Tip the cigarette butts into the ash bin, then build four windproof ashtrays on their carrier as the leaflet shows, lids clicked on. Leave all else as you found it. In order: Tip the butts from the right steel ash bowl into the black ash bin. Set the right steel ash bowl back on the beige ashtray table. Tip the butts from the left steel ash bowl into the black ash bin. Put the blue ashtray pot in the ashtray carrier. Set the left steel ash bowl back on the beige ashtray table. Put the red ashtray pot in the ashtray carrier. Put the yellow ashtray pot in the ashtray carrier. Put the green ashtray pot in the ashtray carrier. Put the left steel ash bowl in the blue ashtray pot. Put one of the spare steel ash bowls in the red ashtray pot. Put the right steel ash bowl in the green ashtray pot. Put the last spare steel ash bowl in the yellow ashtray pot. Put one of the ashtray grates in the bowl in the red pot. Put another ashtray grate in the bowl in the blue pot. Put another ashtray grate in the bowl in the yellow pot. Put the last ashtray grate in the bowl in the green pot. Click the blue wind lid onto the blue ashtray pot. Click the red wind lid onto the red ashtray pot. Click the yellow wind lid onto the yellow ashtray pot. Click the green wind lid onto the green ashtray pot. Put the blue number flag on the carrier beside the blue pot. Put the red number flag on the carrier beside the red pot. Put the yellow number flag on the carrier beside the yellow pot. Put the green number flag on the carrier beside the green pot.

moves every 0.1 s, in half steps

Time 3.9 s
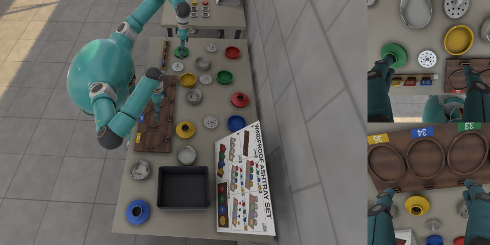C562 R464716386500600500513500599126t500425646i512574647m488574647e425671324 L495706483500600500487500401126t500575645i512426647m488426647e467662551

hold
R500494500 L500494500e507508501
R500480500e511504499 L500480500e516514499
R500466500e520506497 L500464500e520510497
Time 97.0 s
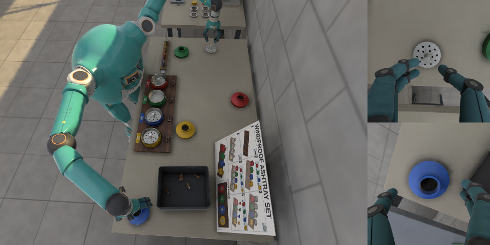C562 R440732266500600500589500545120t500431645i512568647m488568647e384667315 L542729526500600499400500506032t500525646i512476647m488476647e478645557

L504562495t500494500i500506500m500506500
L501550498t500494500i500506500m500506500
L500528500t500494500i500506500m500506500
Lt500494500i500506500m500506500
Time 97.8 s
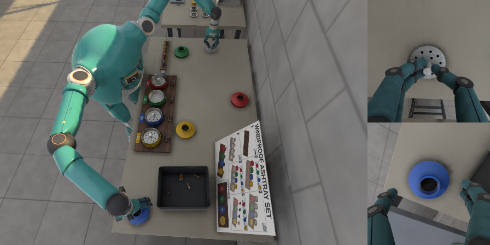C562 R440732266500600500589500545120t500431645i512568647m488568647e384667315 L542740526500600500400500506007t500513646i512489648m488488648e482648556

Lt500495498i500503498m500504498
Lt500490496i500503497m500505497
L498498499i500502498
L494478488i500504498m500506498
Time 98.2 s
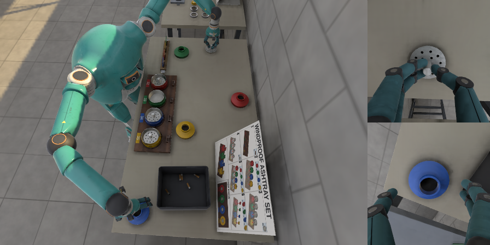C562 R440732266500600500589500545120t500431645i512568647m488568647e384667315 L542740526500600500400500506006t500512646i512490646m488489647e482648556

L488458470
L471460437
L455470405e506508499
L447482386
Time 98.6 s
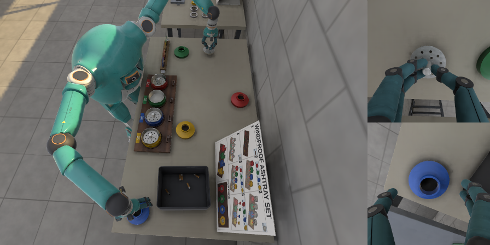C562 R440732266500600500589500545120t500431645i512568647m488568647e384667315 L536732512500600500400500506005t500512646i512490646m488488647e481647556

L443486378
L439488379
L436490380
L434490383
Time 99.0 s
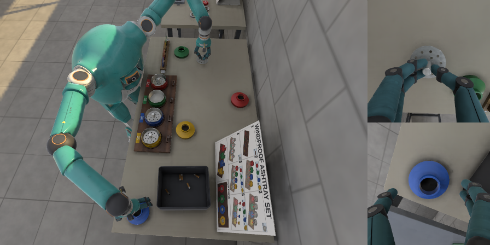C562 R440732266500600500589500545120t500431645i512568647m488568647e384667315 L522729486500600500400500506005t500512646i512490646m488488647e492655552

L429488387
L420488390e582556424
L417490395
L413488397
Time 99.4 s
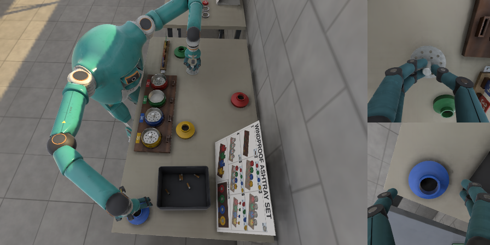C562 R440732266500600500589500545120t500431645i512568647m488568647e384667315 L505726462500600500400500506005t500512646i512490646m488488647e510667536

L409488402
L404488405e554530355
L399490409e539518345
L395488414e522510340
